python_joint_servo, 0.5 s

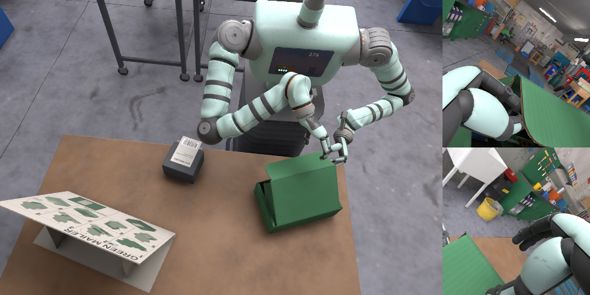R joints 63 22 -46 135 71 -126 100, 383 44 250, 25 16 -96, 80 53 30, 61, tips 13 2 105, 18 76 105, 4 76 105. L joints 1 49 -40 140 131 41 -36, 373 102 160, 44 -89 -11, -90 -44 0, 0, tips 9 -35 103, 18 -40 105, 3 -42 105. Torso joints 251. Base. Camera 867 -256 1023, -52 1 -86, -5 100 4
right.servo_j([1.108, 0.392, -0.807, 2.351, 1.235, -2.200, 1.738])
right.gripper.move(0.061)
right.move_thumb(0.013, 0.002, 0.105)
right.move_index(0.018, 0.076, 0.105)
right.move_middle(0.004, 0.076, 0.105)
left.servo_j([0.012, 0.849, -0.696, 2.440, 2.284, 0.709, -0.626])
left.gripper.move(0.000)
left.move_thumb(0.009, -0.035, 0.103)
left.move_index(0.018, -0.040, 0.105)
left.move_middle(0.003, -0.042, 0.105)
torso.move(0.251)
base.move(0.000, 0.000, 0.000)

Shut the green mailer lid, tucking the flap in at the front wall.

right.servo_j([1.142, 0.345, -0.901, 2.426, 1.352, -2.483, 2.086])
right.gripper.move(0.062)
right.move_thumb(0.013, 0.002, 0.104)
right.move_index(0.017, 0.076, 0.105)
right.move_middle(0.003, 0.076, 0.105)
left.servo_j([0.336, 1.159, -0.658, 2.403, 2.645, 0.561, -0.418])
left.move_thumb(0.013, -0.050, 0.098)
left.move_index(0.017, -0.031, 0.101)
left.move_middle(0.004, -0.036, 0.102)
torso.move(0.252)
